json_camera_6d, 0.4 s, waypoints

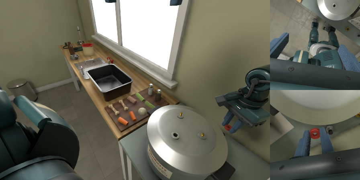R 342 132 450, 3 78 62, -25 -59 76, 22. L 6 -147 191, 0 79 61, 82 35 -45, 110. Base. Head 35 38. Camera 1420, 0 -79 -61
{"right": {"position": [0.342, 0.132, 0.450], "rotation": [-0.967, 0.177, -0.182, -0.252, -0.595, 0.764], "gripper": 0.022}, "left": {"position": [0.006, -0.147, 0.191], "rotation": [0.566, -0.506, 0.650, 0.824, 0.348, -0.447], "gripper": 0.110}, "base": [0.000, 0.000, 0.000], "head": [0.603, 0.662]}

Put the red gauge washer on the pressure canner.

{"right": {"position": [0.207, 0.059, 0.472], "rotation": [-0.966, 0.157, -0.205, -0.258, -0.591, 0.764], "gripper": 0.017}, "left": {"position": [0.006, -0.147, 0.191], "rotation": [0.566, -0.506, 0.650, 0.824, 0.347, -0.447], "gripper": 0.110}, "base": [0.000, 0.000, 0.000], "head": [0.602, 0.661]}
